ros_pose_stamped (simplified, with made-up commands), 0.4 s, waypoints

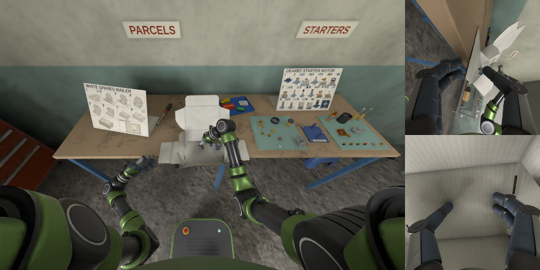R 557 -45 870, 11 -1 -99, 4 -100 1, 72, tips 0 -45 145, 12 44 147, -12 44 146. L 469 299 872, 68 -69 -25, 17 -18 97, 36, tips 0 27 146, 12 -26 147, -12 -26 147. Base. Head 0 53. Camera 104 1 1590, 61 0 -79, 0 -100 0
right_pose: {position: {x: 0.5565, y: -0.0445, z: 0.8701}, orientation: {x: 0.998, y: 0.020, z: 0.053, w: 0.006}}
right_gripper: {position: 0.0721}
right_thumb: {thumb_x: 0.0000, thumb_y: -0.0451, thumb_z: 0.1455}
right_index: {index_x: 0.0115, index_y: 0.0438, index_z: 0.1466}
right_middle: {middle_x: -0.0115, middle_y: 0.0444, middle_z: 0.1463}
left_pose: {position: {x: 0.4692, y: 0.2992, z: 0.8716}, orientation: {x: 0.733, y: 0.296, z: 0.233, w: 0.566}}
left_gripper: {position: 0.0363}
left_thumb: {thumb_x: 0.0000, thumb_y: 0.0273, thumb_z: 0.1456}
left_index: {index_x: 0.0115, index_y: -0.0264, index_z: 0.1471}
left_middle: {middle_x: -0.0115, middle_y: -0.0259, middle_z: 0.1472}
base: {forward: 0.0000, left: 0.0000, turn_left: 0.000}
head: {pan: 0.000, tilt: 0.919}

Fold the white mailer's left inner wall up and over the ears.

right_pose: {position: {x: 0.5561, y: -0.0455, z: 0.8588}, orientation: {x: 0.998, y: 0.020, z: 0.053, w: 0.001}}
right_gripper: {position: 0.0571}
right_thumb: {thumb_x: 0.0000, thumb_y: -0.0440, thumb_z: 0.1454}
right_index: {index_x: 0.0115, index_y: 0.0435, index_z: 0.1469}
right_middle: {middle_x: -0.0115, middle_y: 0.0389, middle_z: 0.1480}
left_pose: {position: {x: 0.4789, y: 0.2598, z: 0.8591}, orientation: {x: 0.734, y: 0.298, z: 0.231, w: 0.565}}
left_gripper: {position: 0.0362}
left_thumb: {thumb_x: 0.0000, thumb_y: 0.0272, thumb_z: 0.1457}
left_index: {index_x: 0.0115, index_y: -0.0272, index_z: 0.1471}
left_middle: {middle_x: -0.0115, middle_y: -0.0265, middle_z: 0.1472}
